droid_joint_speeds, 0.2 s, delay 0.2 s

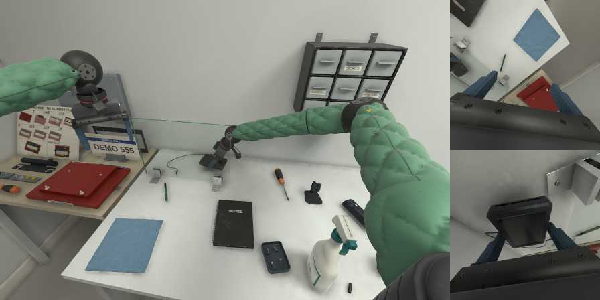R joints 92 52 -115 86 104 -36 -21, 915 -349 807, 35 38 -86, -74 68 0, 87. L joints 96 33 -83 102 96 -99 69, 763 56 1120, 0 0 -100, 0 100 0, 110. Torso joints 656. Base. Camera 147 -42 1434, 74 -36 -56, -44 -90 0

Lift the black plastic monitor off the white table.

[0.33, 0.25, 0.05, 0.24, 0.03, -0.32, 0.03, 0.36, 0.00, 0.00, 0.00, -0.01, 0.00, 0.00, 0.00, 0.00, -0.003, 0.000, 0.000, 0.00]
